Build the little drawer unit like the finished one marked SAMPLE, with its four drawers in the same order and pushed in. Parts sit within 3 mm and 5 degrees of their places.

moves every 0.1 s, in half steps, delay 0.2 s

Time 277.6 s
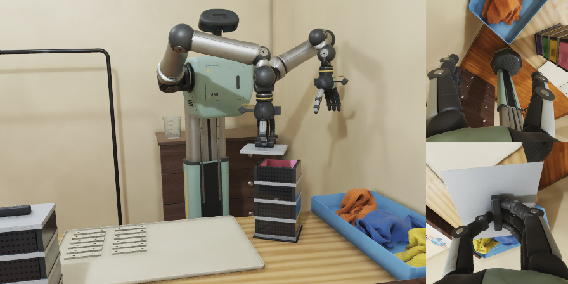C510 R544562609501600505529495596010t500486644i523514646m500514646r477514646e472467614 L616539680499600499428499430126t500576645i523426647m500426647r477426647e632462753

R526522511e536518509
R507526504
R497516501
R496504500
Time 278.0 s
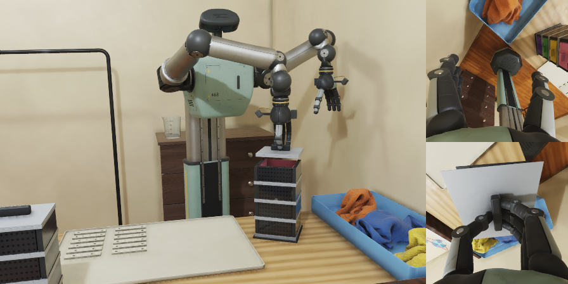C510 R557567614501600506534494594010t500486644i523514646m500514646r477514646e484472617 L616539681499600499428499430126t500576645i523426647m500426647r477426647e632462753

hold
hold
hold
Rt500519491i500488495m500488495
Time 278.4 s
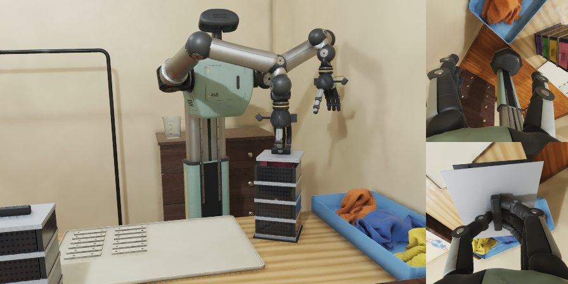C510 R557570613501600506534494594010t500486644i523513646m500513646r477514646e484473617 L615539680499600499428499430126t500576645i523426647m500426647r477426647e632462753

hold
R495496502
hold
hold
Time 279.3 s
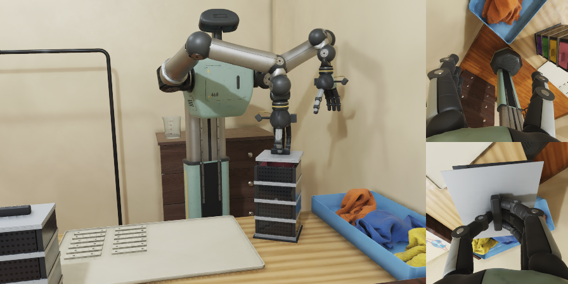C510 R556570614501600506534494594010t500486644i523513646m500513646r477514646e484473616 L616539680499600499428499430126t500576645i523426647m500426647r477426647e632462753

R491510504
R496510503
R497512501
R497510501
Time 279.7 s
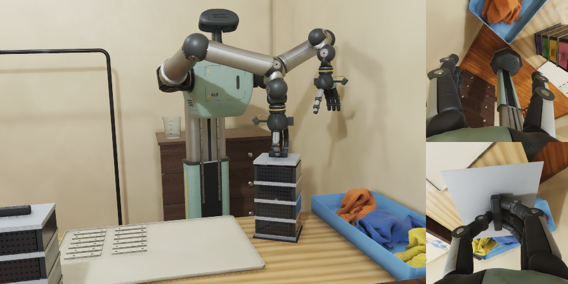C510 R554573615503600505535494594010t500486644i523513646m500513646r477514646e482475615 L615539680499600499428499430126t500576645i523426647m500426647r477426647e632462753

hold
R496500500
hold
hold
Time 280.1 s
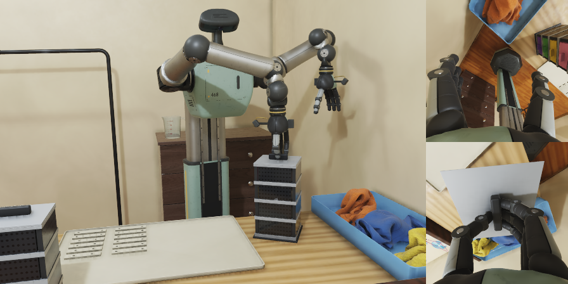C510 R554575615503600505534494594010t500486644i523513646m500513646r477514646e482476614 L616539680499600499428499430126t500576645i523426647m500426647r477426647e632462753

Rt500514494i500491496m500491496r500491496
R497498501t500505498i500497499m500497499r500497499
Rt500499500i500501500m500501500r500501500
R496498503500500500500
Rt500499500i500501500m500501500r500501500
Rt500499500i500501500m500501500r500501500
Rt500497500i500503500m500503500r500503500
R497492501t500498500i500502500m500502500r500502500
R497476501t500494500i500506500m500506500r500505500
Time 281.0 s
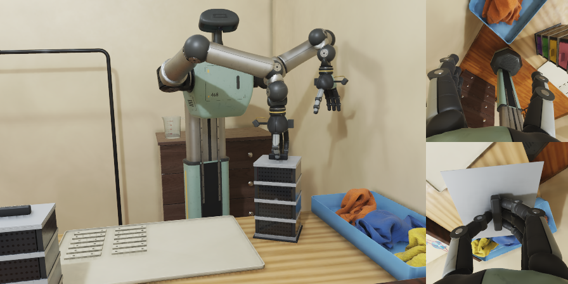C510 R554575614502600505535494594015t500483644i523515647m500516647r477516646e482476614 L615539680499600499428499430126t500576645i523426647m500426647r477426647e632462752

R494456499t500491500i500509500m500508500r500508500
R484440492500504500500t500488500i500511500m500511500r500511500
R470438480500510500500t500487500i500512500m500512500r500513500
R446458460500518500500i500509500
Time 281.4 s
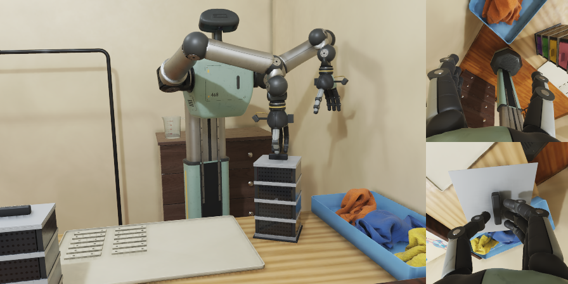C510 R554568614502600505535494594027t500477644i523522647m500522647r477522646e481474615 L616539680499600499428499430126t500576645i523426647m500426647r477426647e632462753

R428476444500522500500m500506500e436488484
R414492435500522500500e430494483
R413496432500524500500e429500485
R411496431500524500500e430504487
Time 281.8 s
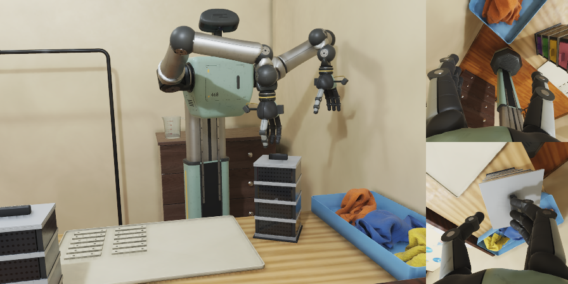C510 R542561604503600505547494588048t500467644i523532647m500532647r477533647e470469613 L615539680499600499428499430126t500576645i523426647m500426647r477426647e632462752

R413496432500524500500e434506489
R411496431500524500500e436506493
R412496434500522500500e444506496
R416496436500522500500e449506499
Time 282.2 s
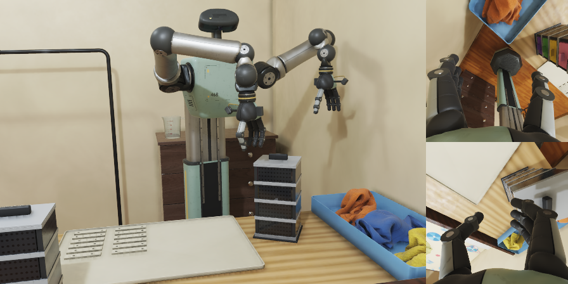C510 R524560589504600504562494578049t500466644i523533647m500533647r477533647e454469610 L615539680499600499428499430126t500576645i523426647m500426647r477426647e632462753

R428496444500520500500
R446498460500514500500
R467498477499508502500
R486498493499504502500
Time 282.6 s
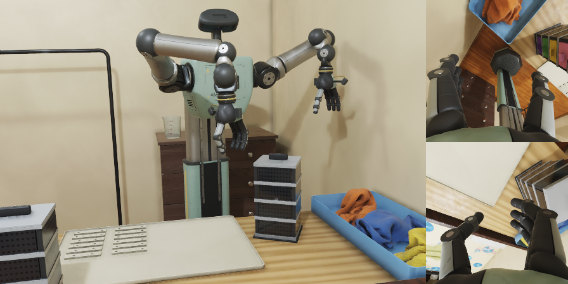C510 R509560577505600504572494569049t500466644i523533647m500533647r477533647e442470610 L615539680499600499428499430126t500576645i523426647m500426647r477426647e632462753

hold
hold
hold
hold
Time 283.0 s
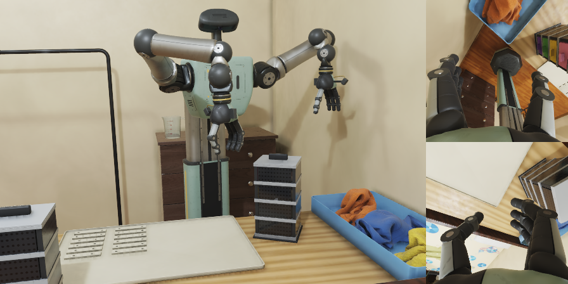C510 R505560574504600504575494566049t500466644i523533647m500533647r477533647e440470610 L615539680499600499428499430126t500576645i523426647m500426647r477426647e632462753

hold
hold
hold
hold
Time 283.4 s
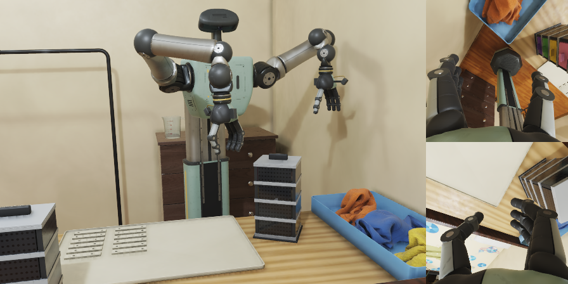C510 R505560574504600504575494566049t500466644i523533647m500533647r477533647e440470610 L615539680499600499428499430126t500576645i523426647m500426647r477426647e632462753

hold
hold
hold
hold
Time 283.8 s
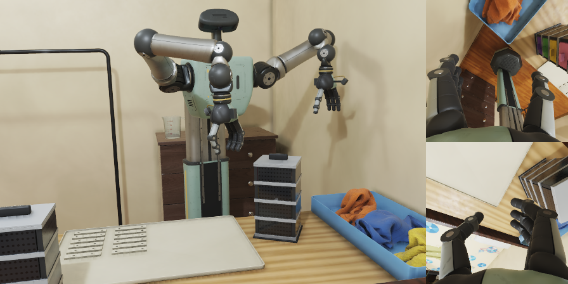C510 R505560574504600504575494566049t500466644i523533647m500533647r477533647e440470610 L615539680499600499428499430126t500576645i523426647m500426647r477426647e632462753

done
